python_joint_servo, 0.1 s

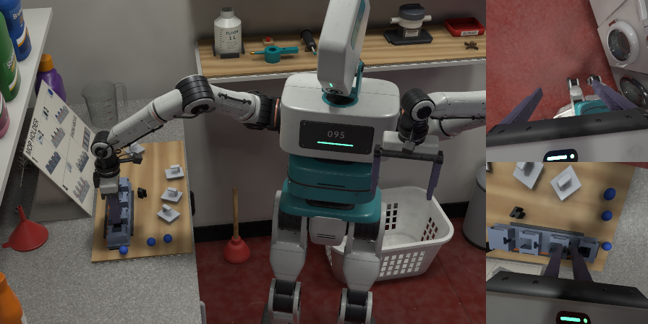R joints 131 20 120 89 41 55 -11, 318 -617 62, 0 0 -100, 95 31 0, 24. L joints 145 44 -106 113 -46 98 -114, 325 181 282, 0 0 -100, 0 -100 0, 128. Torso joints 384. Base. Camera 1597 22 1312, -78 -15 -61, -19 98 -1
right.servo_j([2.288, 0.354, 2.093, 1.560, 0.712, 0.968, -0.185])
right.gripper.move(0.024)
left.servo_j([2.527, 0.773, -1.855, 1.966, -0.804, 1.702, -1.996])
left.gripper.move(0.128)
torso.move(0.384)
base.move(0.000, 0.000, 0.000)

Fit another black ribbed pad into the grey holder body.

right.servo_j([2.289, 0.353, 2.092, 1.561, 0.712, 0.968, -0.186])
right.gripper.move(0.031)
